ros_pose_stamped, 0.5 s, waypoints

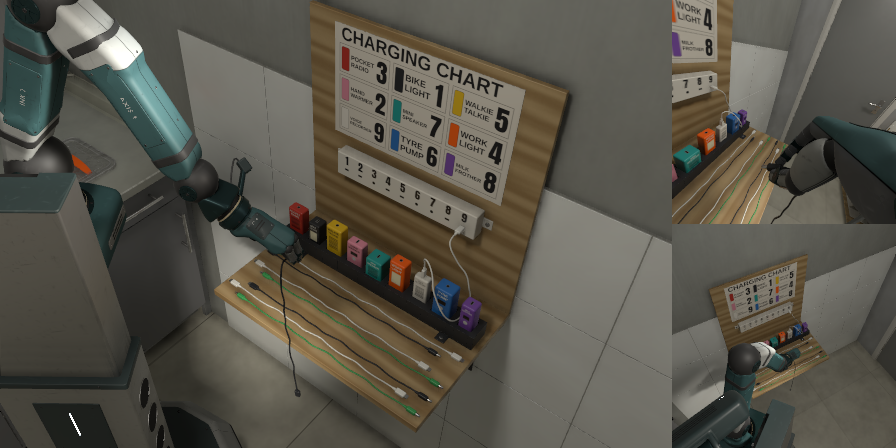R -2 -449 1106, 29 -29 -91, -63 -78 5, 0, tips 16 36 124, 16 56 125, 7 45 63. Base. Camera -884 -544 1989, 74 1 -67, 1 -100 0
pose: {position: {x: -0.0015, y: -0.4486, z: 1.1059}, orientation: {x: 0.924, y: -0.321, z: 0.187, w: 0.090}}
gripper: {position: 0.0000}
thumb: {thumb_x: 0.0155, thumb_y: 0.0361, thumb_z: 0.1238}
index: {index_x: 0.0164, index_y: 0.0558, index_z: 0.1251}
middle: {middle_x: 0.0066, middle_y: 0.0451, middle_z: 0.0625}
base: {forward: 0.0000, left: 0.0000, turn_left: 0.000}

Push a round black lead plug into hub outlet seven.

pose: {position: {x: -0.0017, y: -0.4486, z: 1.1059}, orientation: {x: 0.924, y: -0.320, z: 0.188, w: 0.089}}
thumb: {thumb_x: 0.0171, thumb_y: 0.0480, thumb_z: 0.1199}
index: {index_x: 0.0186, index_y: 0.0446, index_z: 0.1212}
middle: {middle_x: 0.0065, middle_y: 0.0451, middle_z: 0.0624}
base: {forward: 0.0606, left: -0.0043, turn_left: -0.137}
